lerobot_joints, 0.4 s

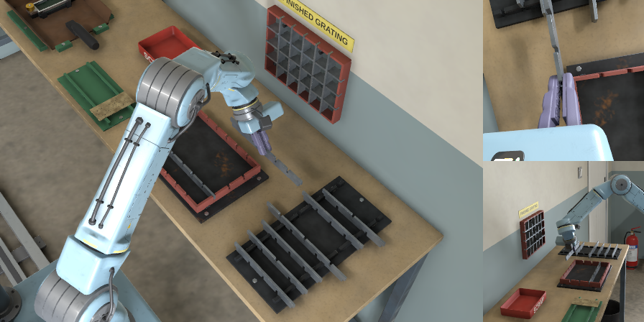R joints -16 45 10 88 -67 85 -68, 593 104 88, 0 -59 -81, -100 0 0, 5. Torso joints 510. Base. Camera -5 -535 1145, 40 48 -78, 77 -64 0
{"j1.pos": -15.8, "j2.pos": 44.6, "j3.pos": 10.3, "j4.pos": 88.0, "j5.pos": -66.7, "j6.pos": 84.6, "j7.pos": -68.1, "grip.pos": 6, "t1.pos": 510.0, "forward.pos": 0.0, "left.pos": 0.0, "turn_left.pos": 0.0}

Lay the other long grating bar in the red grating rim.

{"j1.pos": -24.8, "j2.pos": 45.5, "j3.pos": 11.8, "j4.pos": 87.2, "j5.pos": -65.1, "j6.pos": 90.1, "j7.pos": -63.0, "grip.pos": 0, "t1.pos": 510.0, "forward.pos": 0.0, "left.pos": 0.2, "turn_left.pos": 0.0}
